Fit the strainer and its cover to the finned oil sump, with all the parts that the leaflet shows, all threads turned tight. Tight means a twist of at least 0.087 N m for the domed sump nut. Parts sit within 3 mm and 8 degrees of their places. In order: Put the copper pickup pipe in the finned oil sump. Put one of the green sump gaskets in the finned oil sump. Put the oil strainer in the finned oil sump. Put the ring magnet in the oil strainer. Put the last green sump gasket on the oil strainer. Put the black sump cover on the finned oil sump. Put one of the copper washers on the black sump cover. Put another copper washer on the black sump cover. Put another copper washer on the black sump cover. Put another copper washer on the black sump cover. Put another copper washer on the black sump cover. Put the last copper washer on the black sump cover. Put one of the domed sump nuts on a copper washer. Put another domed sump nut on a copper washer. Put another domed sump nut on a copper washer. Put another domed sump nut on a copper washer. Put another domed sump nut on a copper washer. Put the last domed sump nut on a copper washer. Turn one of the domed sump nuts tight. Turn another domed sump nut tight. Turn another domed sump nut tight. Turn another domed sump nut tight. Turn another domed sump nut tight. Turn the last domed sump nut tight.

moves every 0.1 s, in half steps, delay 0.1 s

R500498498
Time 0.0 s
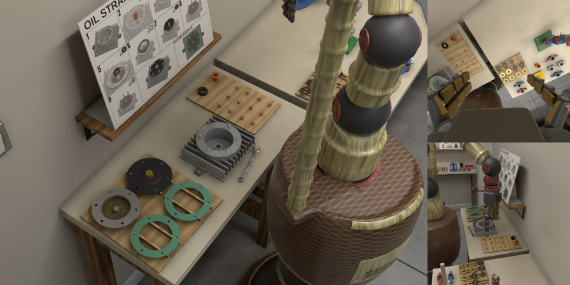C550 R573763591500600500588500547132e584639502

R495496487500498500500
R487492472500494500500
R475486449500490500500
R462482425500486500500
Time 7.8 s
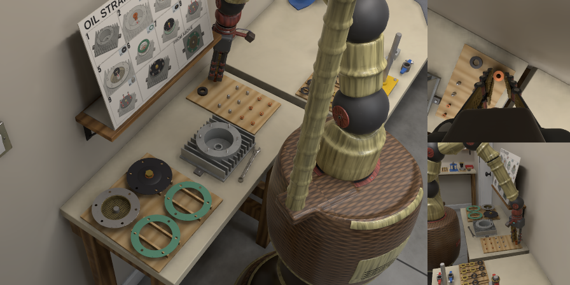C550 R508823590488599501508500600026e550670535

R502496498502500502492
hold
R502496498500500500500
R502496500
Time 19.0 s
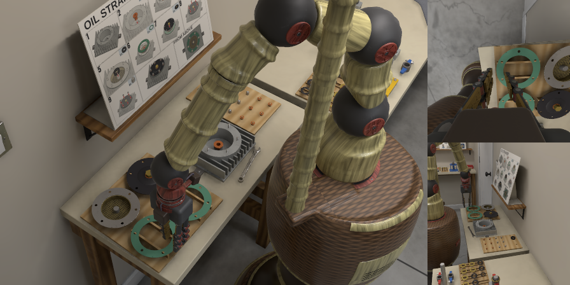C550 R479818434500600500420500560031e533660454

R496528500
R500520498
R502512498
R504506500
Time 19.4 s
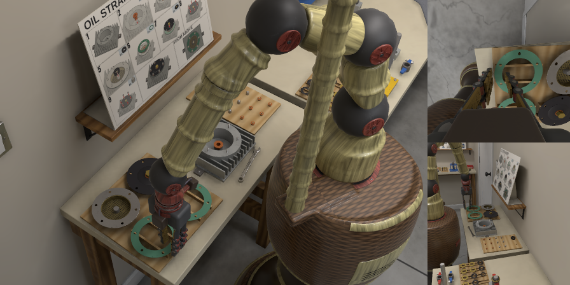C550 R477823435500600500419500559031e529664453

hold
R502498500
R502498498500500500487
R502498498
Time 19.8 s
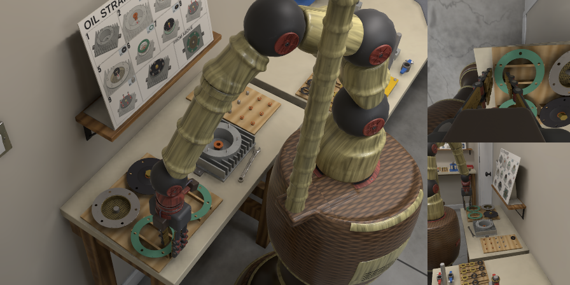C550 R478825435500600500419500559031e528664453

hold
hold
hold
hold
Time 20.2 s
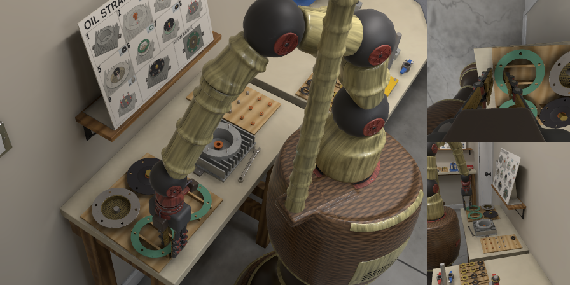C550 R478825435500600500419500559027e528665453

hold
hold
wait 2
R504478504500502500500
R507460511500506500500
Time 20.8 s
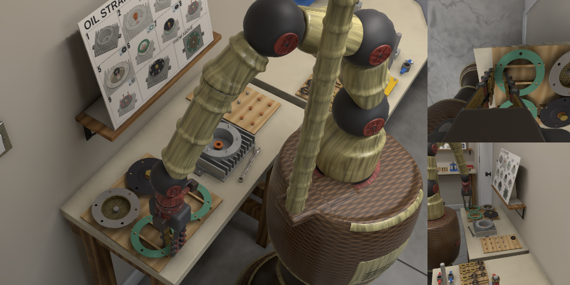C550 R478825435500600500419500559020e528664453

R518448536500518500500
R533448566500528500500
R539454585500536500500
R540466593502540500500
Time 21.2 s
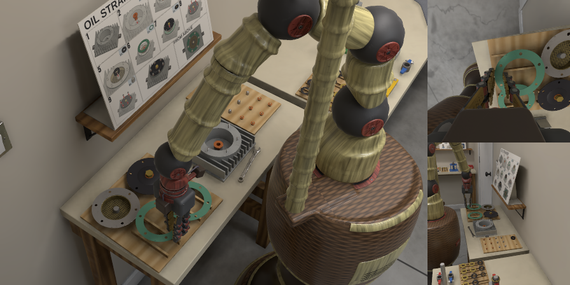C550 R481815442500600499427500568020e536657459

R542476595502542500500
R544484597502542498500
R544486597502544498500
R543488599502544498500
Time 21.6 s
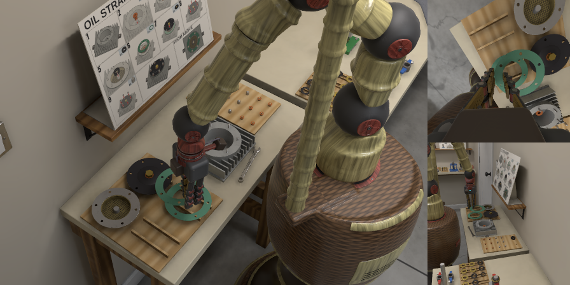C550 R489810460499600499448500585020e545651470

R545490600502544498500
R545492600502544498500
R544494597502542500500
R542494595504538500500
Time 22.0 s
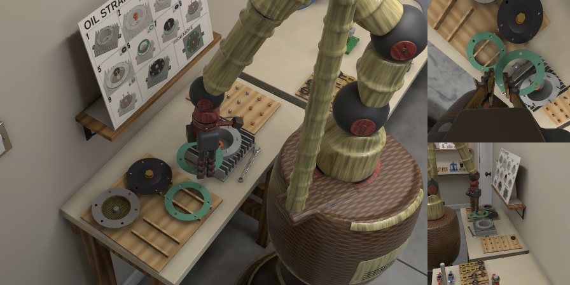C550 R499808484500600499483501598020e552648479

R538500579504530498500
R528504559502520498500
R518510538502512498500
R510510521
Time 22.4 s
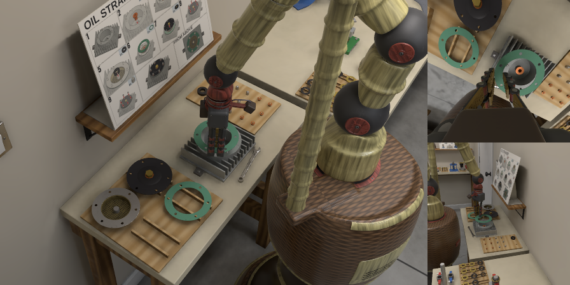C550 R507808501499600499505501600020e556647485

R505510509
R504506502
R504504500502500500500
hold
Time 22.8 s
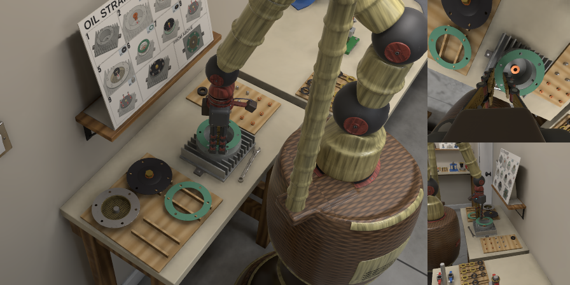C550 R508811504500600500507500600020e554649487

hold
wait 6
R502498498
R502502498
R502504498502500500500
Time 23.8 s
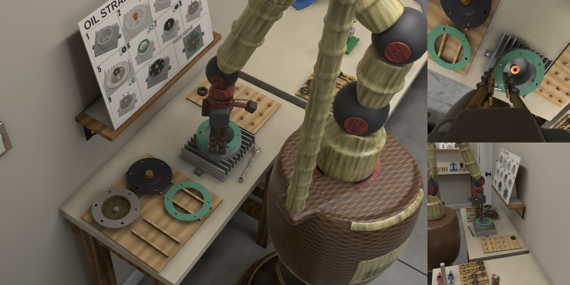C550 R508811504500600500507500600020e554649487

R502504500
R502502500
R502502500
hold
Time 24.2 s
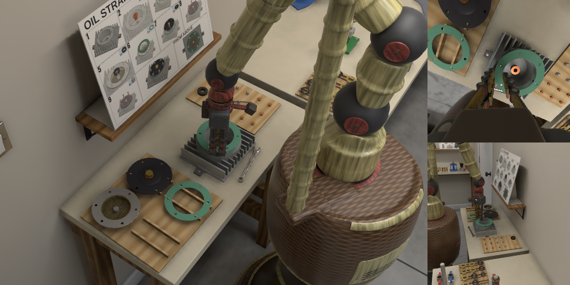C550 R508813504500600501507499600020e553650487

R504500498
R504500498
R502500498
R502502500
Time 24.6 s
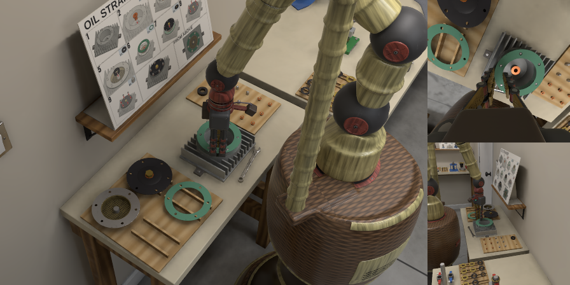C550 R508813504500600501507499600020e552650488

R502504500
R502504498
R502504498
R504504498
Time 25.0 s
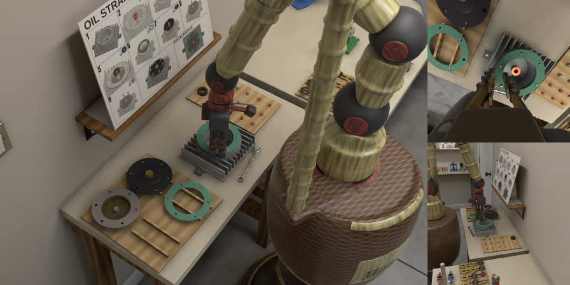C550 R508815504500600501507499600020e551651488

R504502498
R504500500
R502500500
hold
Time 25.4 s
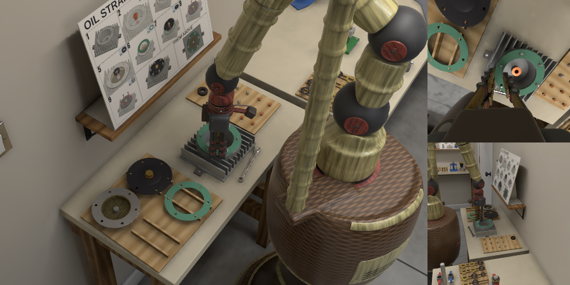C550 R508816504500600501507499600020e550651488

hold
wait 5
R502496498500500502506
hold
hold
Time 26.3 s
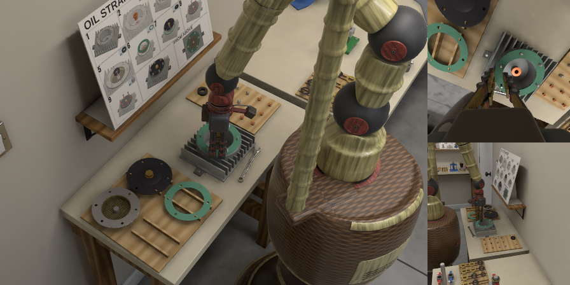C550 R508816504500600501507499600020e550652488

R504498500
hold
hold
R502494498
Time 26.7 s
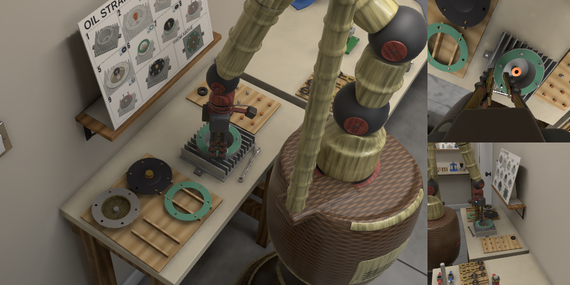C550 R508816504499600501507499600027e550652488

R502478498
R496458496
R480438484500506502500
R459430469500512504500
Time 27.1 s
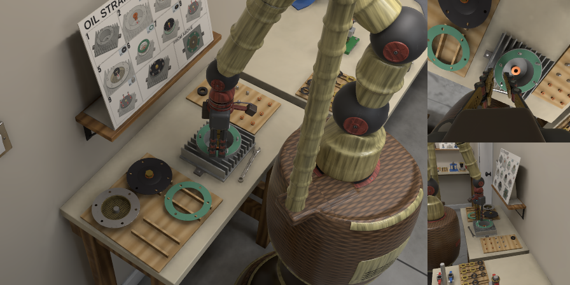C550 R507812504499600501507499600026e554649487

R439438453501516506500
R426454443501518506500
R416472438499520506500
R416486436499520506500
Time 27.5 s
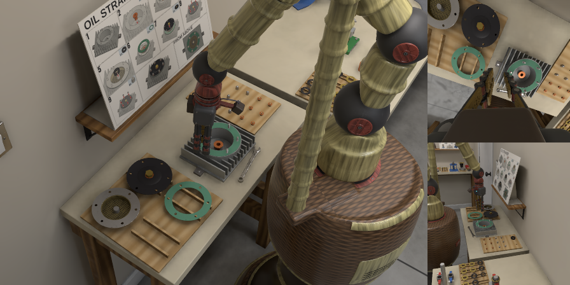C550 R495799495495600503519498598026e558645481

R416496436499520508500
R416504436499522508500
R416514438501522508500
R416520440501520510500
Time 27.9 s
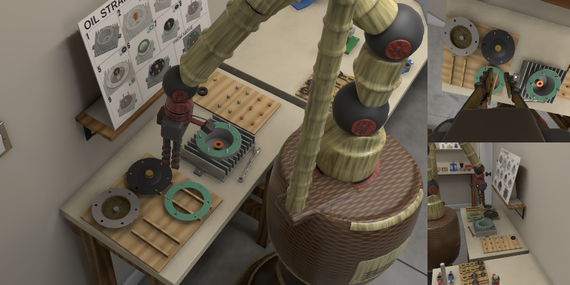C550 R475798482492600505534498594026e548648476

R416530444501520510500
R417536451501520508500
R418544455501518508500
R422548459501518508500
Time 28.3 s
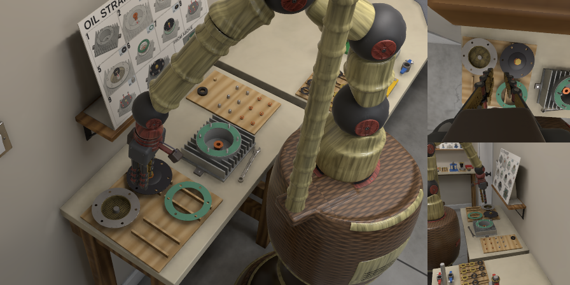C550 R459804471488599508546499589026e533656470

R439546469501514506500
R458542479501510506500
R477532489
R491520495
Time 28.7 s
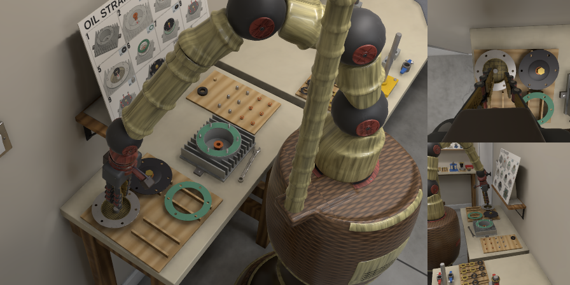C550 R443814463486598511557499582026e520666465

R498512498500500502500
R500508500
R502504500
R502502500
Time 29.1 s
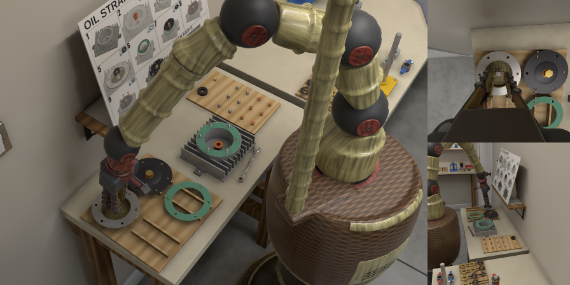C550 R440819462484598512558499582026e518669464

hold
hold
hold
R502510498
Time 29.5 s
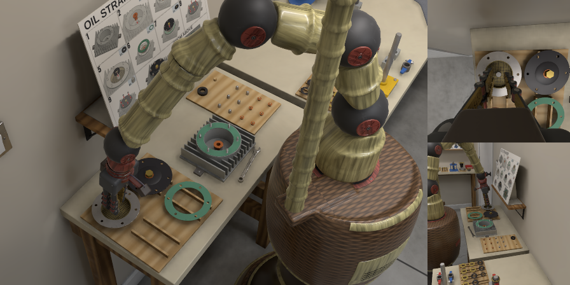C550 R440820462484598512558500582026e517670464

R502522500
R502526500
R500518500
R502512498
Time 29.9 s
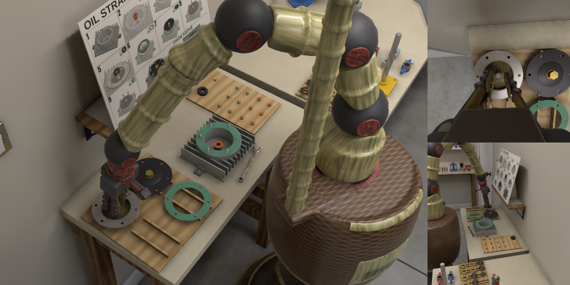C550 R440824462485598512558499582026e515672464

R504506498
hold
hold
R502500500500500500484
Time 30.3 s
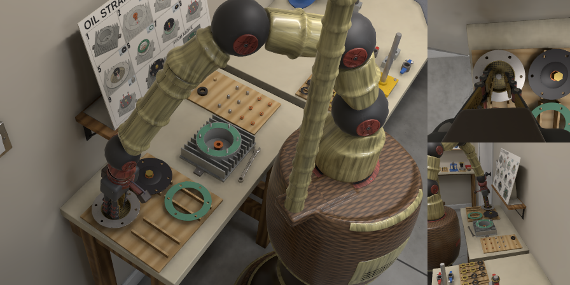C550 R440826462484598512558500582026e514674464

hold
hold
hold
hold
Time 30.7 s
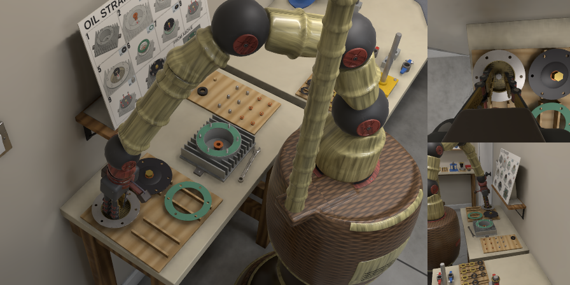C550 R440827462484598511558500582026e514674464

R504498500
hold
hold
R504498500500500500496
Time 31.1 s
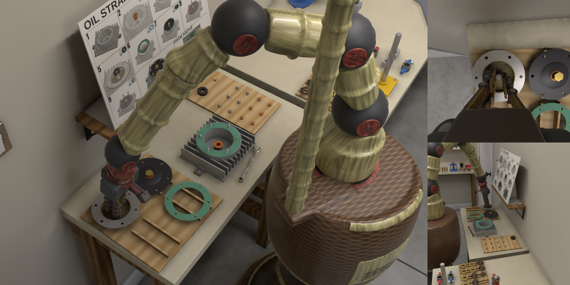C550 R440827462484598511558500582014e514674464

R504498500500500500505
hold
hold
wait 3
R504478500
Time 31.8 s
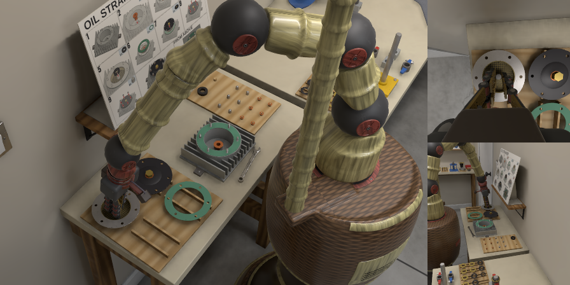C550 R440827462484598511558500582014e514674464

R506458501
R517436510
R538430524
R560444543
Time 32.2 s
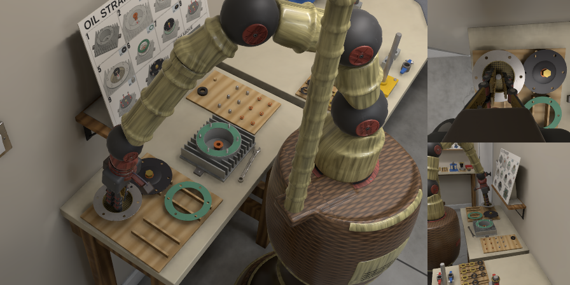C550 R443818464484598511558500582014e519669465

R576468555
R584484562
R586490564502498498500
R585492566
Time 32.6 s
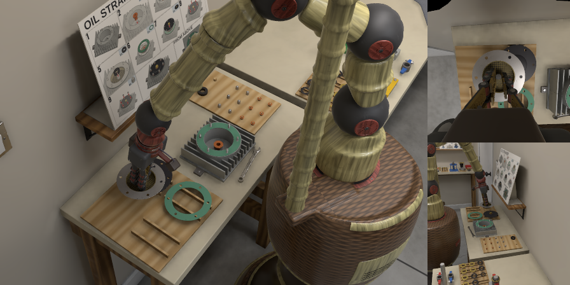C550 R459811476484598511557500582014e531659471

R583490566
R583488566
R585488566
R583484566500498500500
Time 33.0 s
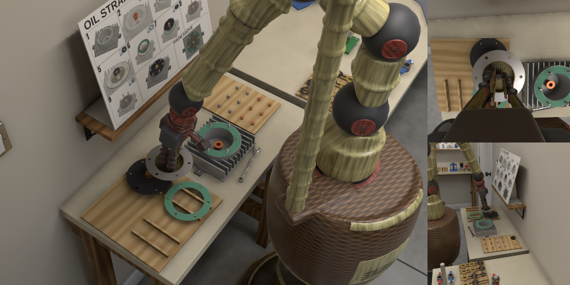C550 R475810489484598511557500582014e543653478

R581482565
R581478567502500498500
R581478567
R577482565502498498500
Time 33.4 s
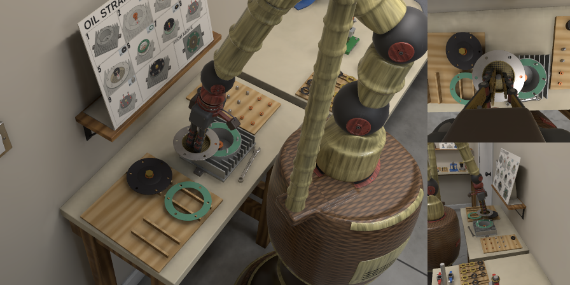C550 R495806505483598510556501583014e555647483

R574490560
R553512546
R531532528
R515536514
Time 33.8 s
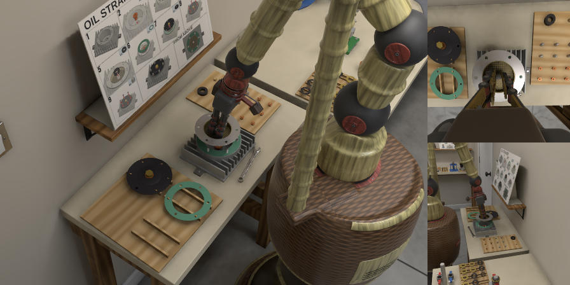C550 R508806515483598510555501583014e561644488

R506526505
R504514500
R502506500
R502504500
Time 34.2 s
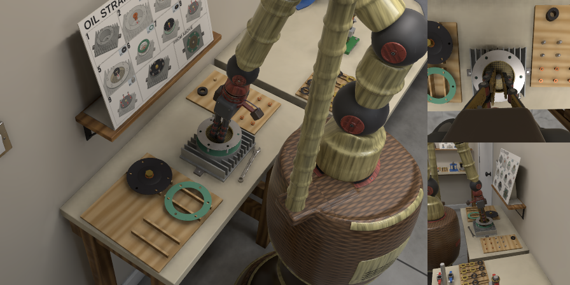C550 R509813517484598511555500583014e557648491

hold
hold
hold
hold
hold
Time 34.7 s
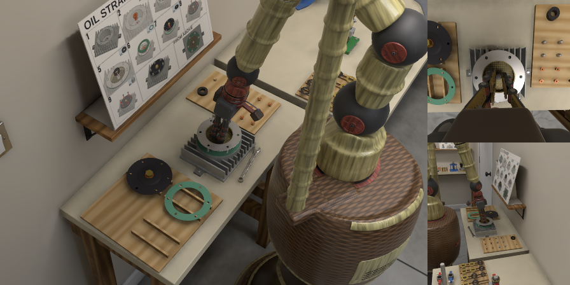C550 R509814517484598511555500583014e556649491

hold
hold
R502498498
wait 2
R502498500
R502502500502500500500
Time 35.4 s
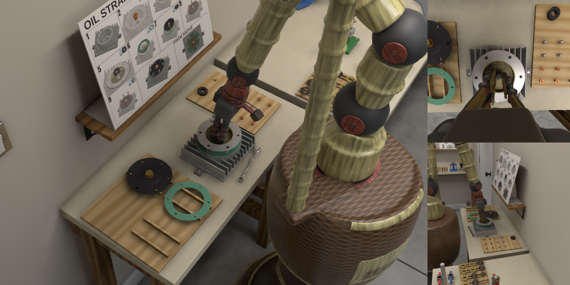C550 R509814517484598511555500583014e556649491

R502504498
R502504498
R500502500
R502502498
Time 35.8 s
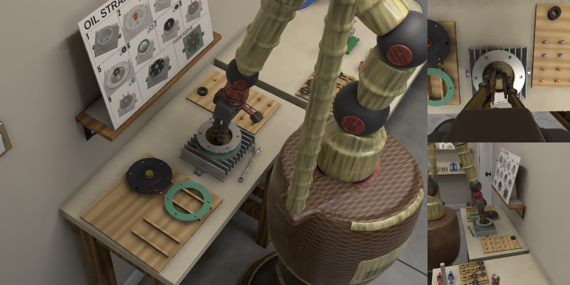C550 R509816517484598512555499583014e557651490

hold
R504498498
R502500500
R502502500
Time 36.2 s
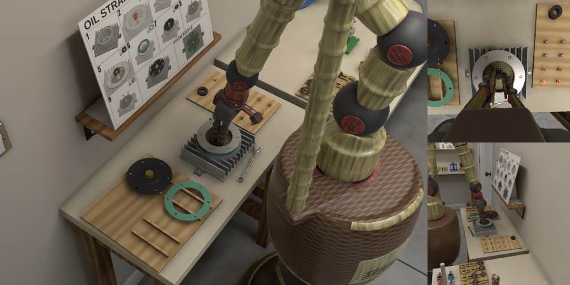C550 R509816517484598512555499583014e557652490

R502502500
R502504498
R502506498
R504506498
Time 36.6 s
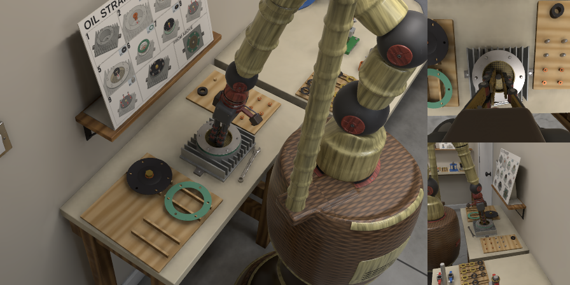C550 R509818517484598511555499583014e556653491

R504504498
hold
R502498500
R502500500
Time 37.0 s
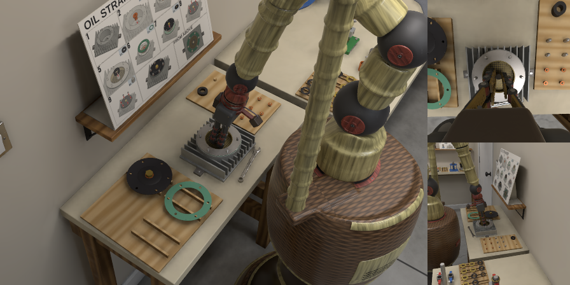C550 R509819517484598511555499583014e555654491

R502496498
R502496500
hold
hold
hold
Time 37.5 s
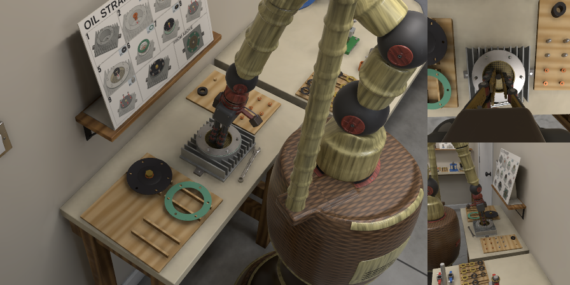C550 R509819517484598511555499583014e556654491

hold
R502496498500500500510
R502496500500500500506
hold
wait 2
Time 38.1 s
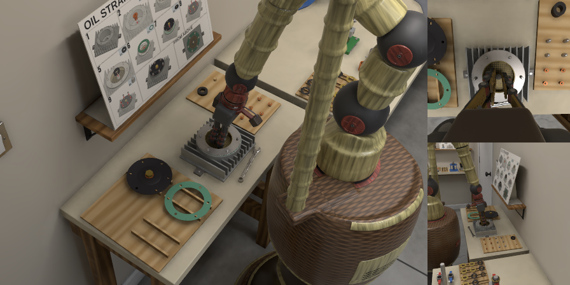C550 R509819517484598511555499583014e555654491

hold
R502496498
R502482498
R504462500
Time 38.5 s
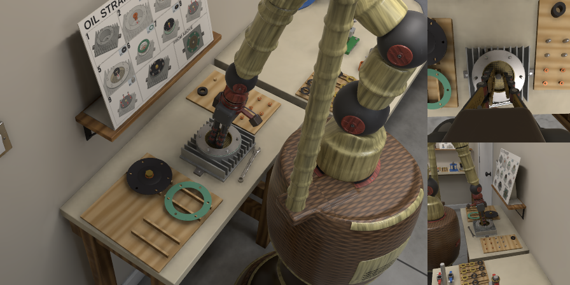C550 R509819517484598511555499583020e555654491

R513438513
R521424530500498502524
R529442545500494502500
R532468554500488500500
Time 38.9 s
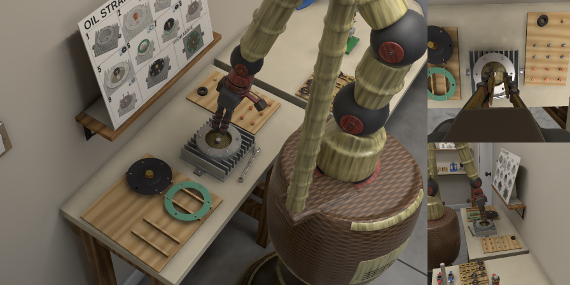C550 R512805522483598512554500584020e560644490

R532482558500482500500
R529490562502476502500
R527498561504468502500
R525500561504462502500
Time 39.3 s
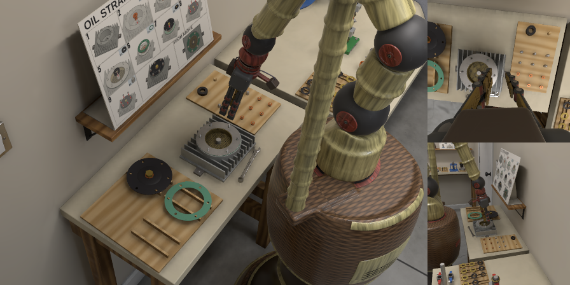C550 R518803534480598509541500591038e568643492

R525504565504456504500
R522510577504446504500
R518514589501438506500
R506520595501432506500
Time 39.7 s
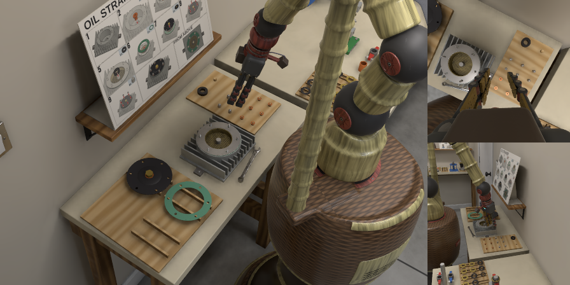C550 R523805550475597501505500600044e572650497

R491524596501428506500
R472530589501426506500
R451532577499428506500
R431534557499434506500
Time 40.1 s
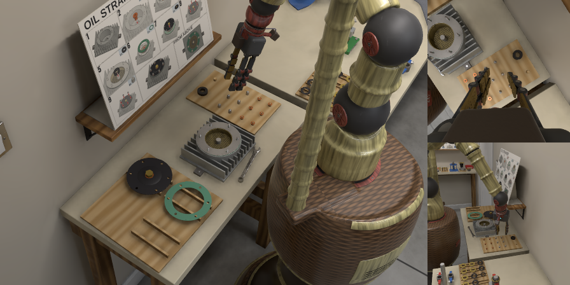C550 R519811570474595484452501588044e567663517

R421534538499440506500
R432530519500456504500
R447522506500472504500
R466514500502488504500
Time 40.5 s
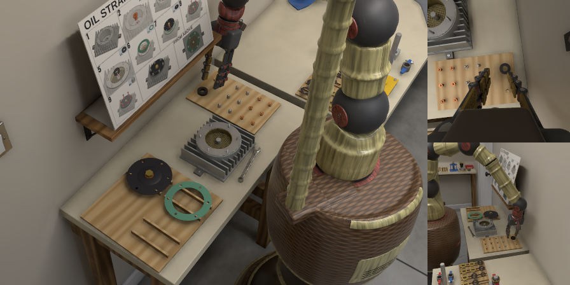C550 R503819578480594472422501562044e555676533

R482510498
R492506497
R496502500
R500502500
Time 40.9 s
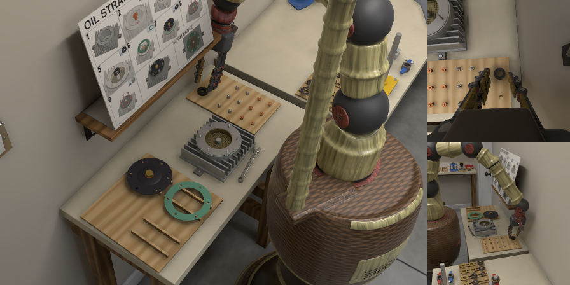C550 R499822578479594472420500560044e551680535

hold
R502498498
hold
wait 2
R502500498
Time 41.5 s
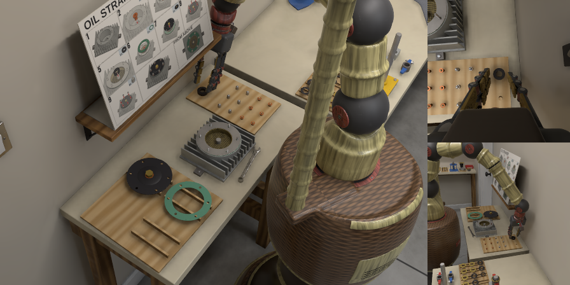C550 R499823578479594473420500560044e551680536

R500502496
R498504496
R498504496
R500506496
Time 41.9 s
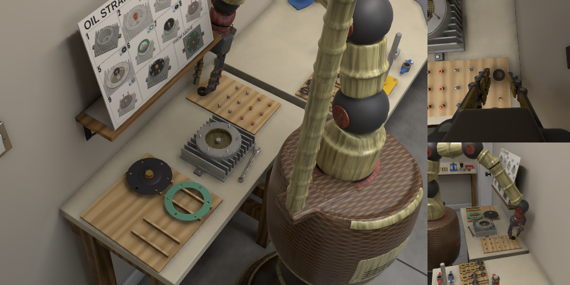C550 R498824578479594472420500560044e550681536

R500506496
R500504496
hold
R502498498
